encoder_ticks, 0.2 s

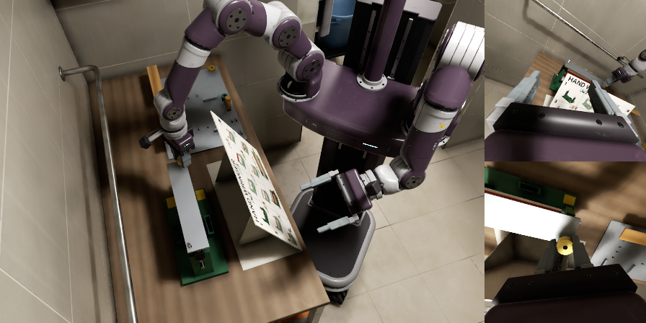R joints 33 31 13 102 1 33 166, 397 -407 223, 1 0 -100, -34 -94 0, 29. L joints -3 -3 51 115 -51 -60 -146, 447 16 344, 62 -71 -32, -63 -70 34, 94. Torso joints 805. Base. Camera 942 119 1170, -52 -31 -80, -47 88 -3
2426,2405,2194,3209,2056,2428,3934,29,2010,2016,2631,3355,1468,1364,391,94,805,0,0,2048

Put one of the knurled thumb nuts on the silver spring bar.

2427,2404,2194,3211,2047,2430,3942,41,2010,2016,2631,3355,1468,1364,391,94,805,0,0,2048
